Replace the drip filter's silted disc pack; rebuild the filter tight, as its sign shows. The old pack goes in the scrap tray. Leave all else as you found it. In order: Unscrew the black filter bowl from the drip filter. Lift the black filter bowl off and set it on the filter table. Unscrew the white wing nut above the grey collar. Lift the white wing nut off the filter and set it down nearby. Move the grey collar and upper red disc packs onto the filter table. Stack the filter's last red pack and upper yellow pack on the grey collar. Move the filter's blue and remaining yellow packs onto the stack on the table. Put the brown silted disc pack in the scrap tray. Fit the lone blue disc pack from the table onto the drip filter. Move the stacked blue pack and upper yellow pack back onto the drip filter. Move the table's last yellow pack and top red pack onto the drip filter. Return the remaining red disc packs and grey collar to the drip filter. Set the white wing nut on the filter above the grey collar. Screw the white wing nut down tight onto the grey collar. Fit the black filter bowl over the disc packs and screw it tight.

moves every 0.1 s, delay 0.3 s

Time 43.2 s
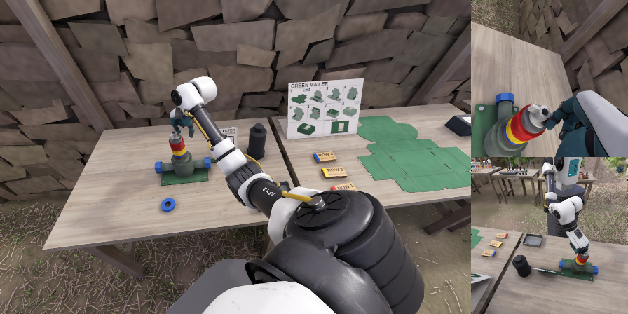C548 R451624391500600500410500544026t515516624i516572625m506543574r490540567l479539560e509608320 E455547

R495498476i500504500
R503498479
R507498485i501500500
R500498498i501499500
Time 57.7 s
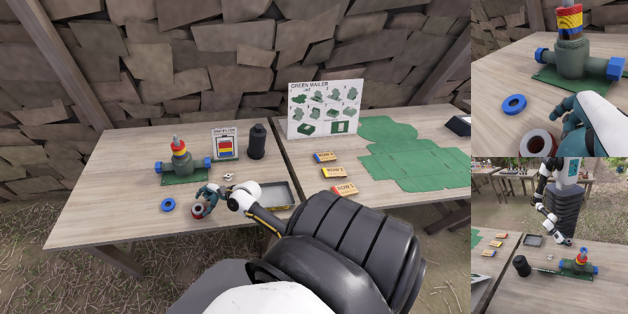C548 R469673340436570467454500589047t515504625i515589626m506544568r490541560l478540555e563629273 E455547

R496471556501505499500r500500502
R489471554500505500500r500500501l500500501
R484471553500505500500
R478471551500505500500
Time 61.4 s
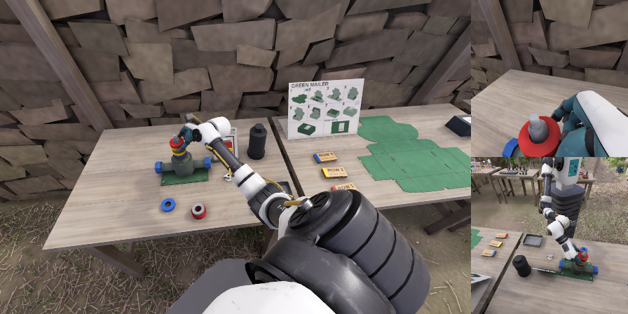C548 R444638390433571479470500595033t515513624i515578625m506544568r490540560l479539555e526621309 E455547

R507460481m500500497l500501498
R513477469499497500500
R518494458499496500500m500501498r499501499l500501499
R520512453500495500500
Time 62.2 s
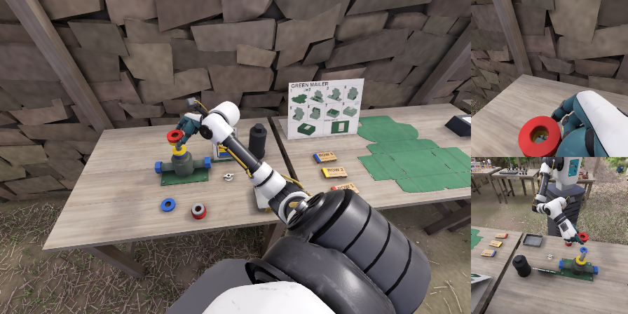C548 R452619373433570475465500594034t515513625i515578625m506545563r490541557l478541551e540620309 E455547

R515544463500496500500
R515544463500496500500
R515543464500497500500
R515544464500497500500
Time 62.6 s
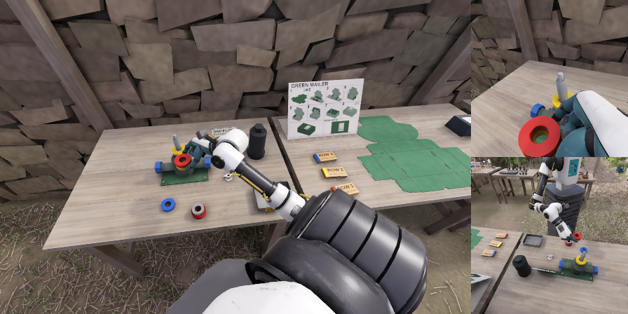C548 R458636359435570472460500592034t515513625i515578625m506545562r490543556l478542551e554624297 E455547

R515544464500497500500
R513544469499497500500
R509543478499497500500
R505539487
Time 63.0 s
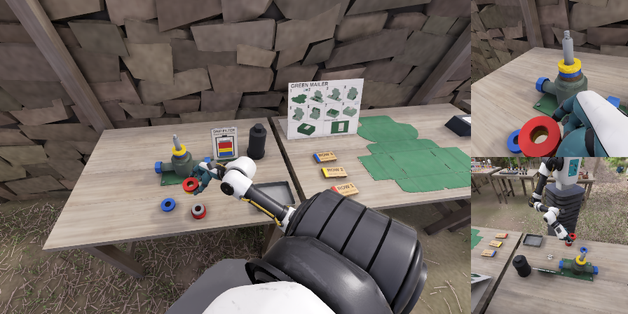C548 R464653345436570469456500590034t515513625i515578625m506545562r490543556l478542551e562627283 E455547

R501531494
R499519498t500518498
R499507500
hold
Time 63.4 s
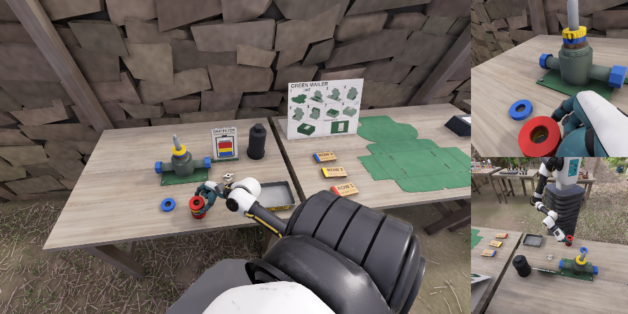C548 R468670337437570466453500588034t515513625i515578625m506545562r490543556l478542551e564628273 E455547

hold
hold
R499499500
hold
R499499500501500500500t500509499i501490499
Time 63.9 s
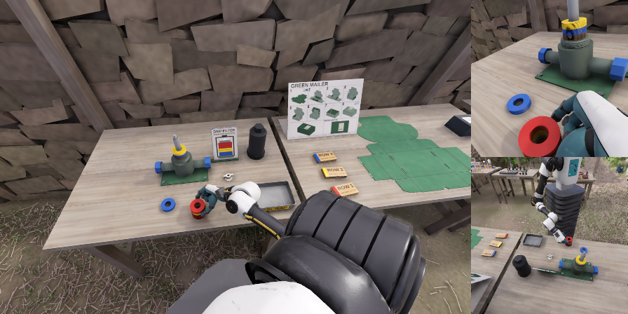C548 R468673337437570466453500588034t514512625i515578625m506545562r490543556l478542551e563629271 E455547

Rt500501500i500500501
Rt500498500i500502500
R499498499t500496500i500504500
R500491500t500491500i500510499m500499503r500499502l500499501
R502479501m500499506r500497504l501497503
R503472507500501500500t500496500i500506500m500500507r500499505l500499504
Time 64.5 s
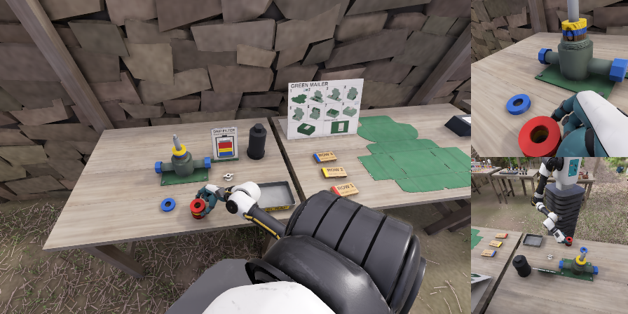C548 R468673337437570467453500588036t514511625i515580626m506545562r490543556l478542551e563629271 E455547

R503473516t501500500i500501500m500500506r500499503l501499503
R502478530500502500500m500500505r500501504l501499506
R501483545500504500500m500499504
R501486556500505500500t500501500r500501503
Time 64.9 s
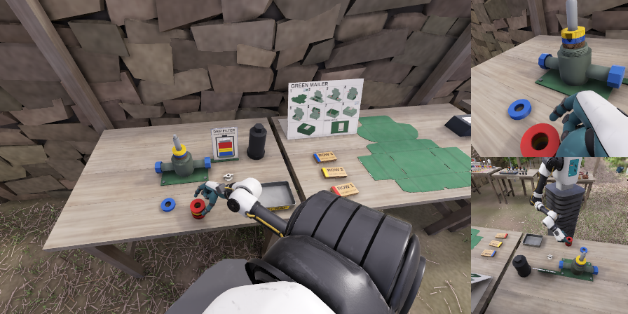C548 R469667338437570467454500589048t514503625i515589625m506544568r490541559l478540553e566628273 E455547

R501486559500505499500m500500502r500500502
R500486560500505499500
R498485559501505499500r500499501
R491485558501506500500r500499501
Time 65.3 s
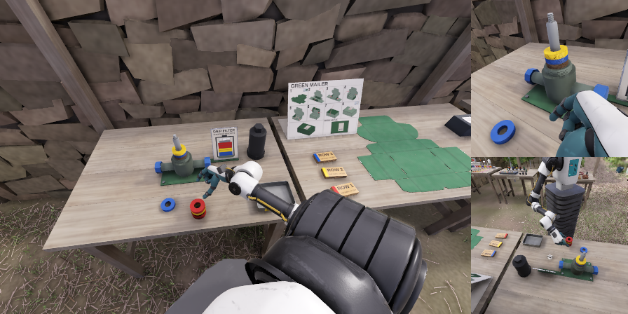C548 R469660354435570470458500591047t515504625i515589625m506543573r490542563l479539559e566624287 E455547

R480485553501506500500
R468487545500505499500r500499501
R458489534500504499500
R454491520501503499500
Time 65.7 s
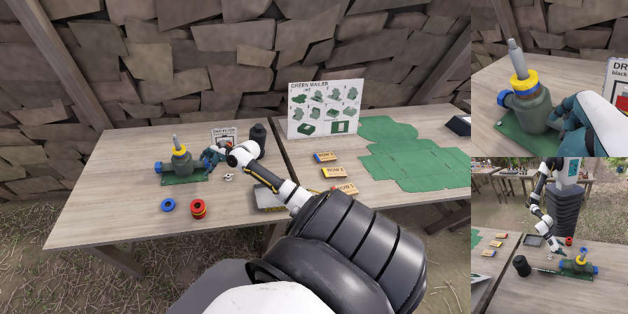C548 R469655377434570474464500593046t515505625i515589625m506544574r490541565l479539559e558620301 E455547

R456495505
R467497496
R478498493500501500500
R488498495
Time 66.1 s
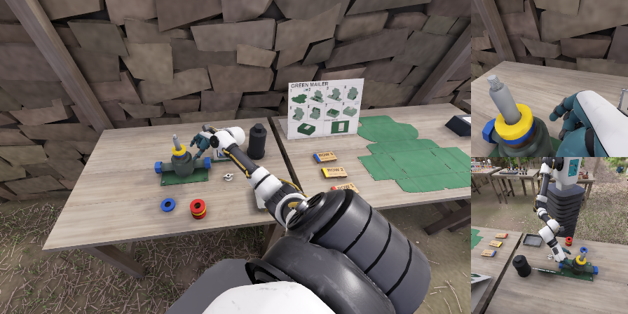C548 R454651392433570477468500595046t515505625i515589625m506544574r490540566l479539559e535621309 E455547

R495498497
hold
hold
R500498498t500503500i500495500
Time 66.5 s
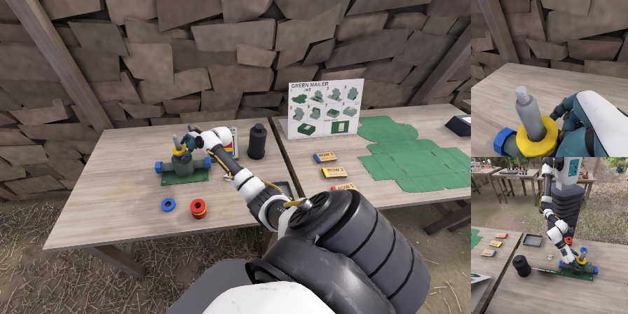C548 R444651391433571478469500595046t515505625i515589625m506544574r490540566l479539559e525622308 E455547

hold
Rt500503500i500495500
Rt500503500i500495500
Rt500503500i500495500
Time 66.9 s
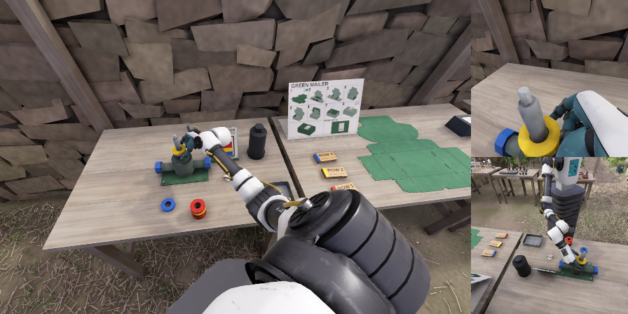C548 R444651390433571478470500595044t515506625i515586625m506544574r490540566l479539559e525622307 E455547

Rt500503500i500495500
Rt500503500i500495500
Rt500503500i501500500
Rt500503500i500501500
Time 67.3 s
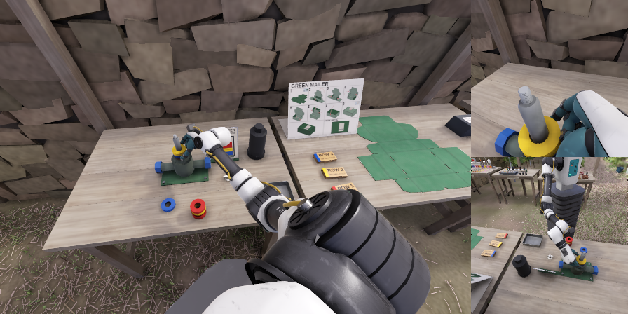C548 R444651390433571478470500595038t515509625i515581625m506544574r490540566l479539559e525622307 E455547

Rt500502500i500496500
Rt501508499i501488499m500500498r500500498l500501499
Rt501514498i502481497m500500497r500500497l501500497
R500497499t501516498i502481497m500500497
R500490498t501518498i502480497m500500497r500500497l501500497
R500481498m500500497r500500497
R500469498m500500497l500500498
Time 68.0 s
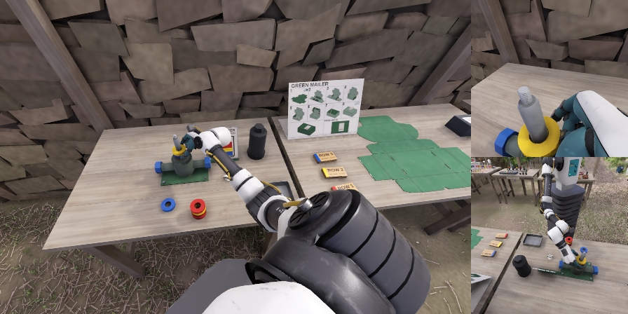C548 R444651390433571478470500595033t515512624i515578625m506544572r490540564l479539557e525622307 E455547

R500459498m500500497r500500497l500500498
R500450498
R500447498500500501500m500500497r500501497l500501498
R500448497
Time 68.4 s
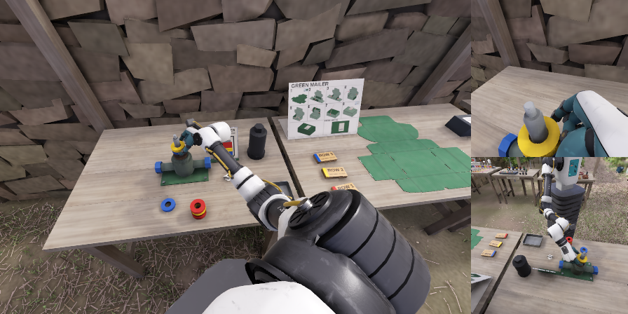C548 R444643390433571479470500595033t515513624i515578626m506544569r490540561l479539555e526621308 E455547

R501452495500499501500m500500497l500501498
R505466488r499501498
R509480479500498500500
R514498466500497500500m500501498r500501499l500501499
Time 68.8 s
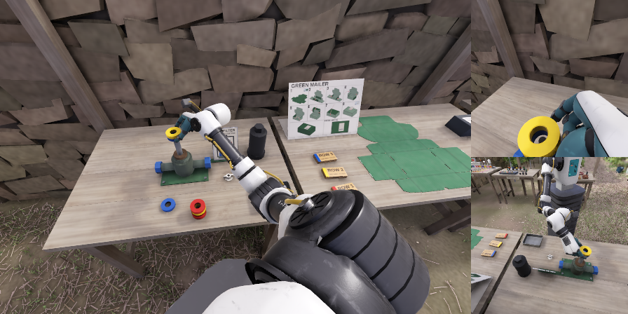C548 R444624390432570479470500595033t515512625i515578626m506544565r490541558l479540552e527618312 E455547

R518510458500496500500
R519521455500495500500r500502499
R519527457500495500500
R517532459499496501500
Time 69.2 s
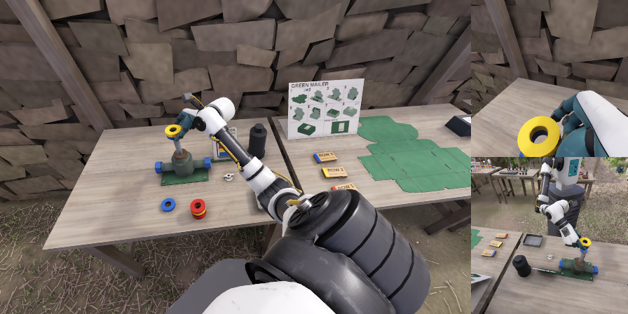C548 R448619381433570477467500595034t515512625i515578626m506545563r490542556l478541551e533619312 E455547

R516534460499496501500
R516535461500496500500
R517535461500496500500
R517534461500496500500
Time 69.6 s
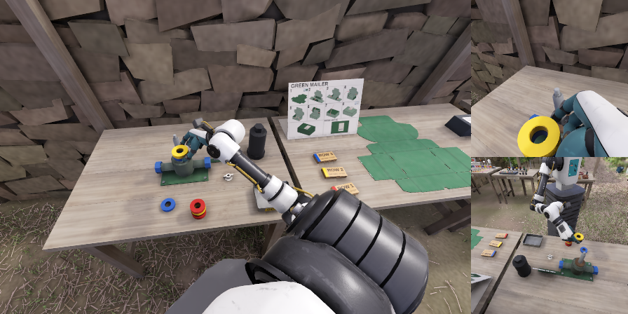C548 R455630365434570473462500593034t515512625i515578626m506545562r490543556l478541551e549623302 E455547

R516534461500496500500
R516536462500496500500
R514536465500496500500
R511537473
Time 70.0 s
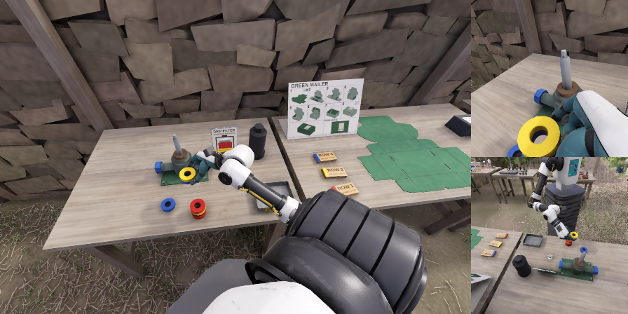C548 R462644350435570470458500591034t515512625i515578626m506545562r490543556l478541551e561625289 E455547

R507537482
R503532491
R500523497
R499511500
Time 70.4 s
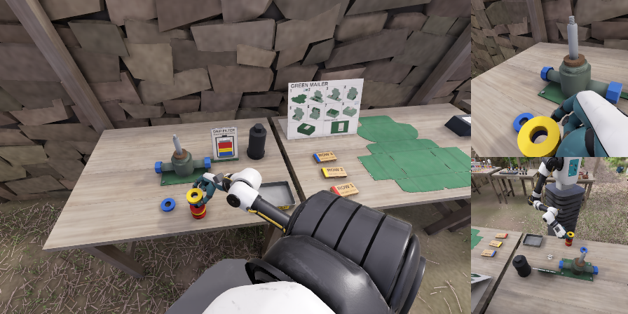C548 R467659338436570467454499589034t515512625i515578626m506545562r490543556l478541551e568626276 E455547

hold
hold
hold
hold
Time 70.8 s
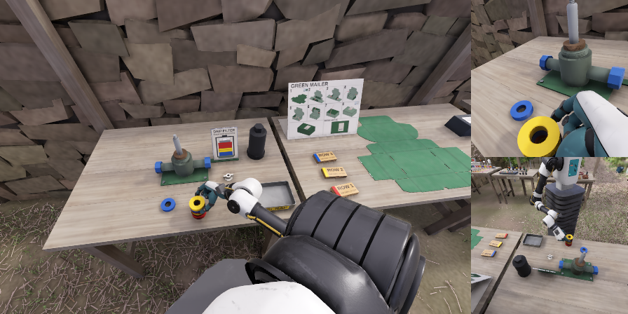C548 R468667336436570467454499589034t515512625i515578626m506545562r490543556l478541551e566628272 E455547

hold
R498500500
hold
hold
R499499500
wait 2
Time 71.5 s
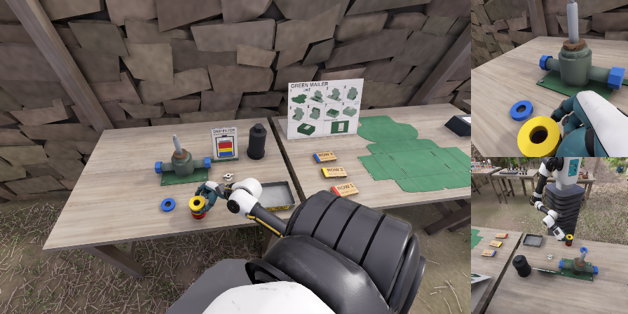C548 R468667336436570467454499589034t515512625i515578626m506545562r490543556l478541551e565628272 E455547

R499499500500499500500t501509499i500490499
Rt501500500i500499500
Rt500498500i500502500
R499496500t500496500i501504500
R501486500t499492500i500511500m500499503r500499502l500499501
R502475502500501499500i500510500m500499506r500496503l501498505
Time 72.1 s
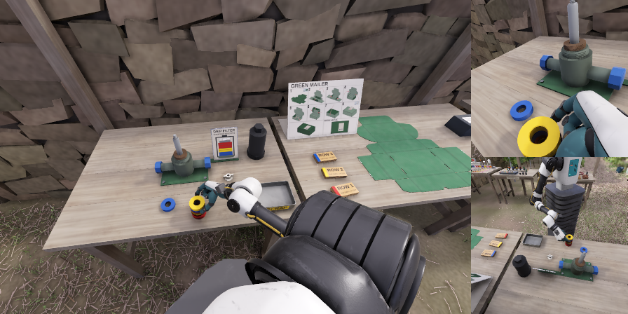C548 R468667337436570467453499588035t516511624i515578626m506545562r490543556l478541551e566628272 E455547

R501471509500501498500t500497500i500506500r500499505l500499504
R497473519501502497500m500500506r500499504l500499503
R490478533502503496500m500500506r500501505l500500502
R485481543503504494500m500500505
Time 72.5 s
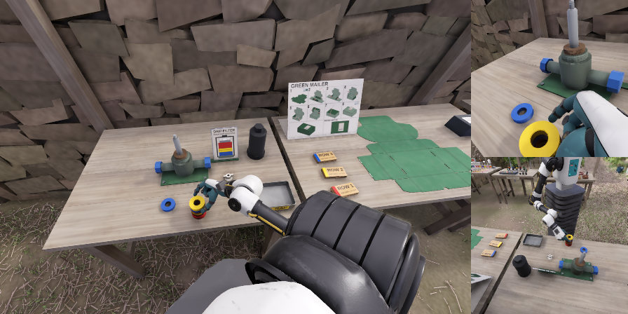C548 R469663337437570467453500588047t515504625i515588626m506544565r490542557l478540552e568626274 E455547

R482482550504504493500m500500503r500501503l501500502
R482481552504504492500r500500502
R482481552504505492500m500500501l500500502
R483482552504505492500l500500502
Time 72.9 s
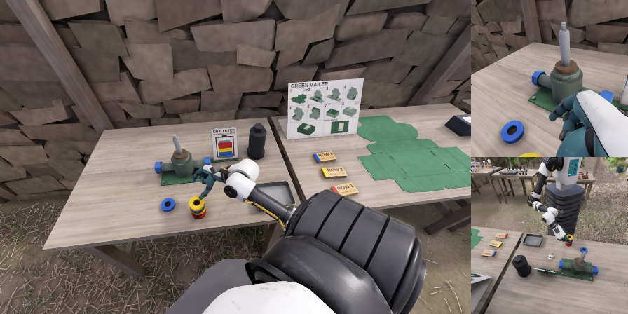C548 R466654348439574471457500590047t515504625i515589626m506544573r490541563l478540556e563626284 E455547

R483487552504505492500r500499501
R482493552503505492500
R481502548503505492500
R480510540503505493500l500500501
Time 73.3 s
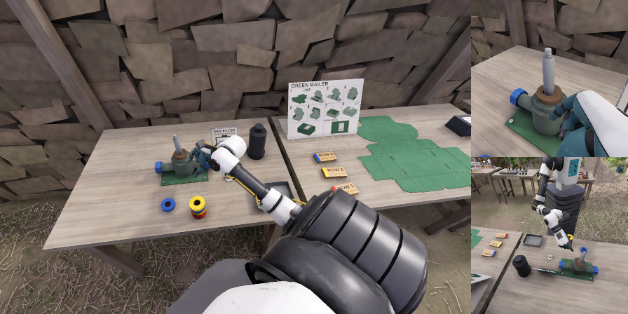C548 R460648369446581478462500593047t515504625i515589626m506544574r490541565l478539558e546627296 E455547

R475515525503504495500
R471516509502502497500
R473512497
R479506493
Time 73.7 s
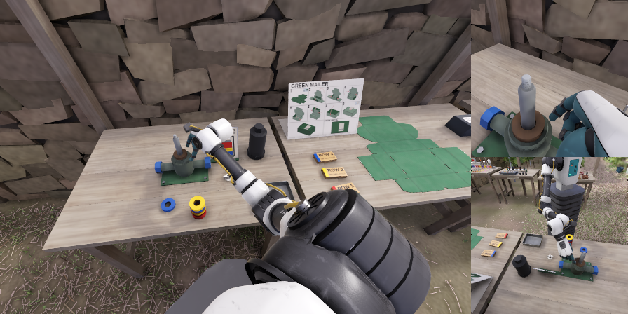C548 R453648388453587483468501595047t515504625i515589626m506544574r490540566l478539559e527623306 E455547

R488501495
R495499497
hold
hold
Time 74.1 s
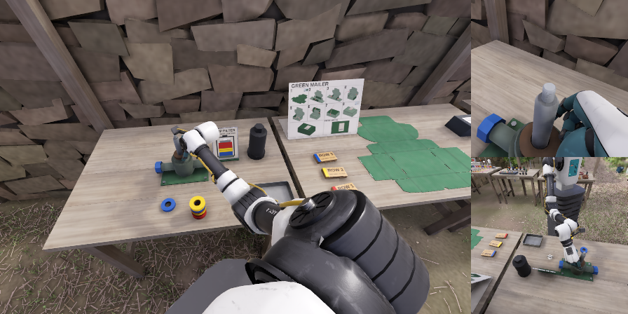C548 R444653390455588485469500595047t515504625i515589626m506544574r490540566l478539560e514621305 E455547

hold
hold
R501498498
hold
R501498498
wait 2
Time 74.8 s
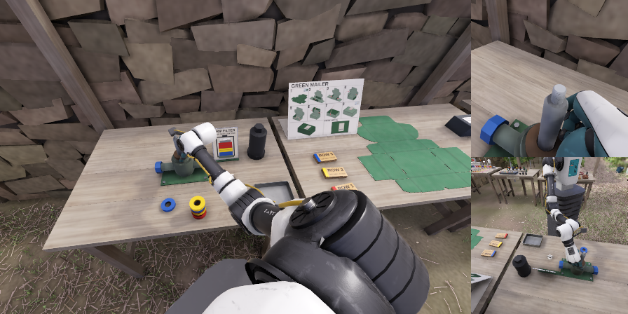C548 R442654390455588486469500595047t515504625i515589626m506544574r490540566l478539560e513621305 E455547

Rt500504500i500497500
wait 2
Rt500504500i500497500
hold
Rt500503500i500497500
Rt500503500i500497500
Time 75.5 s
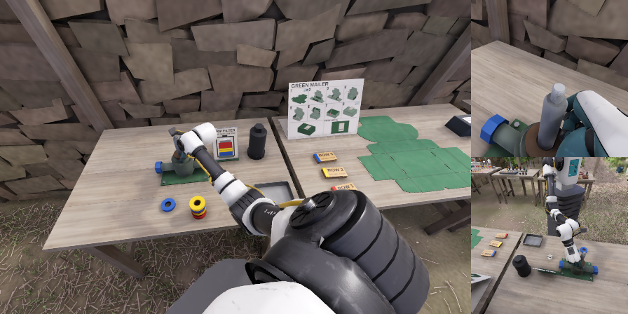C548 R442654390455588486469500595041t515508625i515586626m506544574r490540566l478539560e513622305 E455547

Rt500503500i500496500
Rt500503500
Rt500503500i500496500
hold
Rt500509499i500491499m500500498r500500498l501500498
Rt501516498i501485498m500500497r500500497
Rt501517498i501484498m500500497l501500497
R500493499t501519497i502482497m500500497r500500497
R500485498i502481497m500500497r500500497l501500498
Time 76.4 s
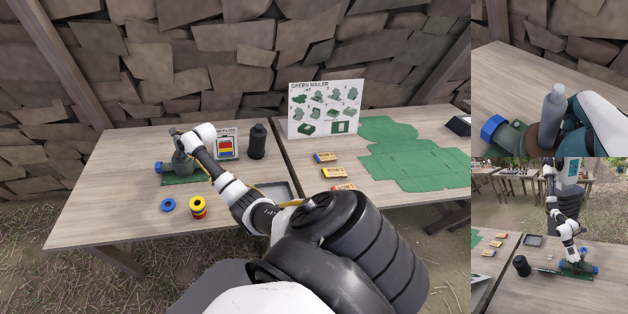C548 R442654390455588486469500595034t515513625i515580626m506544574r490540566l479539559e513622305 E455547

R500472499m500500497r500500497l500500498
R500459498m500500497r500500497l500500498
R500449499
R500444498m500500497r500501497l500501498
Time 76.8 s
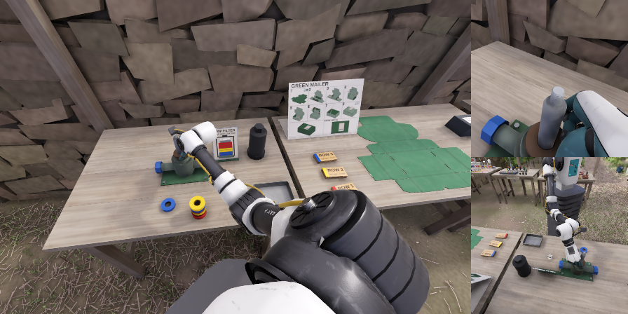C548 R442652390455588486469500595032t515514624i515580626m506544570r490540562l479539556e513621305 E455547

R500445498
R501446498m500500497l500501498
R507457496500497499500
R517472493500492499500m500501498r499501499l500501498
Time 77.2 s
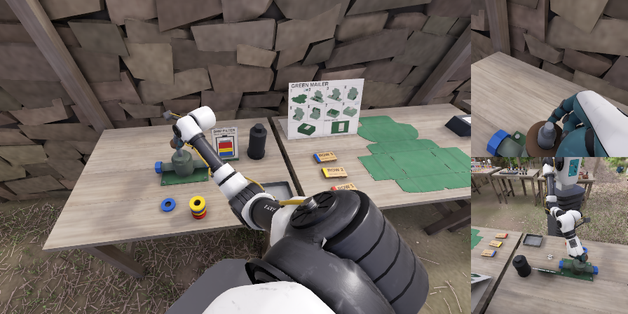C548 R442634390455588486469500595032t515514624i515580626m506544566r491540559l479540554e513619309 E455547

R529489488501487498500
R540502484501482498500
R546510482501479497500r500501499
R548514481501478497500
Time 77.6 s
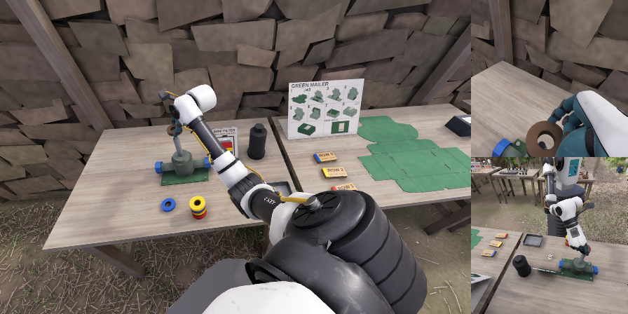C548 R445618389457589484466500594032t515514624i515580626m506544563r490541557l478541552e514615314 E455547

R547516480502478497500
R546518480502478498500
R545520481502478498500
R545522481502479498500
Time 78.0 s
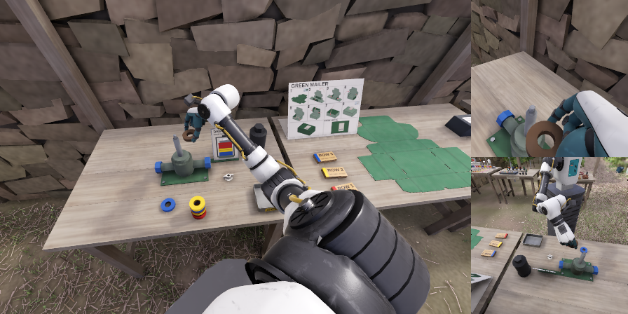C548 R462621382465591476443500582033t515514624i515580626m506545563r490542556l478542551e539613317 E455547

R545524482502479498500
R545526482502479498500
R544526482502480499500
R544526482502480499500
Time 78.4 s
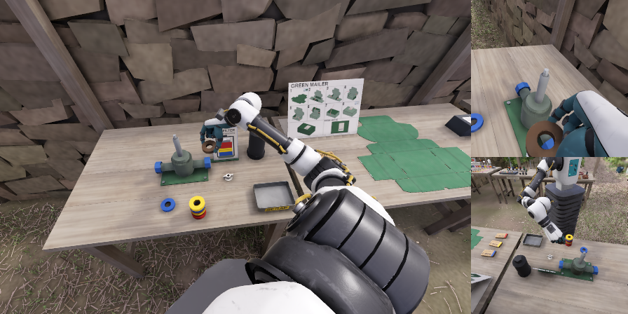C548 R480630375476593470422500562033t515514624i515580626m506545563r490542556l478542551e566601318 E455547

R544525482503480499500
R544526482503480499500
R544526481503479499500
R543526481503479499500
